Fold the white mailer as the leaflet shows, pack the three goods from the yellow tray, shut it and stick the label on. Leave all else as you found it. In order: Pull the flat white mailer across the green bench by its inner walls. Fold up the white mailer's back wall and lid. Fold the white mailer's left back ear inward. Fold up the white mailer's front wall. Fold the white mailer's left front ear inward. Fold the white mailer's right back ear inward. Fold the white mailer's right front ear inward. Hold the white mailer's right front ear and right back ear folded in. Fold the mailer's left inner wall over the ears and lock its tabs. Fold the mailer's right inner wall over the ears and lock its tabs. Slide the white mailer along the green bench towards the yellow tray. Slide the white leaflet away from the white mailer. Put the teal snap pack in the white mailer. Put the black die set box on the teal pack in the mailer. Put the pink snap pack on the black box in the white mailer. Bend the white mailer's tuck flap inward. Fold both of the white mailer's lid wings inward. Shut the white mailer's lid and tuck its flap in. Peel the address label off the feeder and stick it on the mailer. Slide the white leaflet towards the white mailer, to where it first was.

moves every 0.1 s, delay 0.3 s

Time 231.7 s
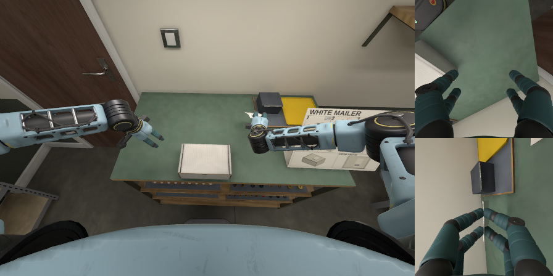C558 R558641362525547585493588453000t518494630i519505630m481505630r481494630e598567290 L440633335501595533420481557086t519551632i519449631m481449631r481551631e384553273 E500558

R450498452497500500500 L545506502496512496500i500511500e521502528
R450498452497501500500 L562508503495516495500t500489500i500511500m500512500r500489500e530503537
R450498453496501500500 L570510504495518494500t500489500i500511500m500512500r500489500e537505540
R450499452 L572510504494519494500t500489500i500512500m500512500r500489500e540508538
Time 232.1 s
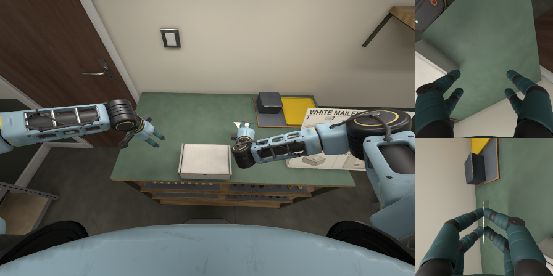C558 R542641347525550583493586450000t518494630i519505630m481505630r481494630e592569293 L444633335503595532421482559073t519544632i519455631m481456631r481545632e385553274 E500558

R450498452497500500500 L572509503494520494500t500488500i500512500m500512500r500488500
R450498452497500501500 L572509502494520494500t500487500i500512500m500512500r500488500
R450497452496500501500 L573509502495519493500t500487500i500513500m500513500r500487500
R450497452 L573510503495519493500t500486500i500513500m500513500r500487500
